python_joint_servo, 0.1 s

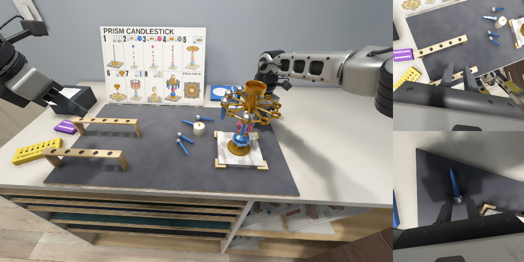R joints 96 16 -120 48 -64 73 87, 593 -174 25, -2 4 -100, -87 -49 0, 30. L joints 79 80 -59 122 -85 84 11, 407 296 191, 36 -22 -90, -52 -85 0, 24. Torso joints 334. Base. Head 3 44. Camera 122 5 411, 72 4 -69, 6 -100 0
right.servo_j([1.671, 0.288, -2.088, 0.837, -1.113, 1.282, 1.510])
right.gripper.move(0.030)
left.servo_j([1.383, 1.400, -1.025, 2.127, -1.486, 1.461, 0.186])
left.gripper.move(0.024)
torso.move(0.334)
base.move(0.000, 0.000, 0.000)
head.move(0.058, 0.766)

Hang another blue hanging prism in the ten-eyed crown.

right.gripper.move(0.010)
